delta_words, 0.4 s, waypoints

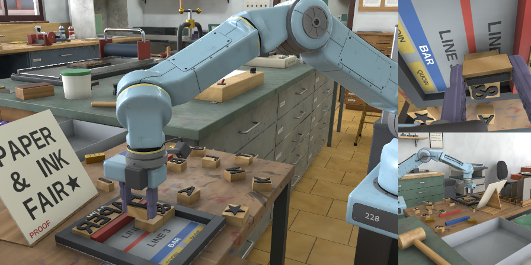R -86 329 595, 1 100 1, -90 0 43, 41. Base. Camera 388, 0 30 95, 100 0 0

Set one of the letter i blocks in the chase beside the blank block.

R left 1 down 5 near 7 cw 3 close 6 B500500500
